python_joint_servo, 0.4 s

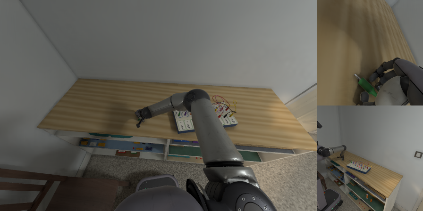R joints 94 9 43 81 48 20 -102, 537 66 2, 0 0 -100, 80 60 0, 13, tips 14 21 90, 14 57 92, 6 36 62, -8 34 56. Torso joints 787. Base. Head -8 52. Camera 126 -11 673, 61 -9 -79, -14 -99 0
arm.servo_j([1.645, 0.149, 0.743, 1.420, 0.838, 0.345, -1.774])
arm.gripper.move(0.013)
arm.move_thumb(0.014, 0.021, 0.090)
arm.move_index(0.014, 0.057, 0.092)
arm.move_middle(0.006, 0.036, 0.062)
arm.move_ring(-0.008, 0.034, 0.056)
torso.move(0.787)
base.move(0.000, 0.000, 0.000)
head.move(-0.140, 0.909)

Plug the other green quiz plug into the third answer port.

arm.servo_j([1.643, 0.075, 0.772, 1.467, 0.756, 0.674, -1.679])
arm.gripper.move(0.014)
arm.move_index(0.015, 0.058, 0.092)
arm.move_ring(-0.008, 0.034, 0.055)
torso.move(0.785)
